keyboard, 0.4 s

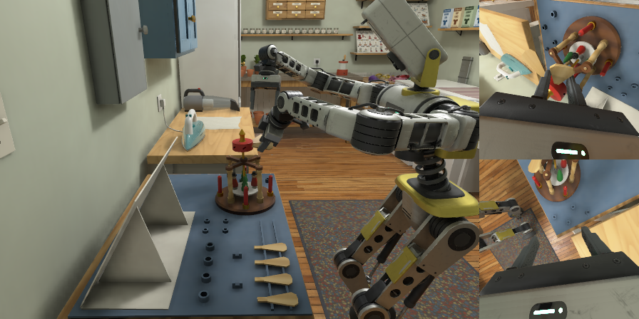R 95 264 1280, -8 94 -33, -97 0 25, 83. L 73 334 1024, -32 76 56, -20 52 -83, 30. Base. Camera 562, 0 35 94, 100 0 0

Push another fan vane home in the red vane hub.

L> d5 r1 w17 q16 x30
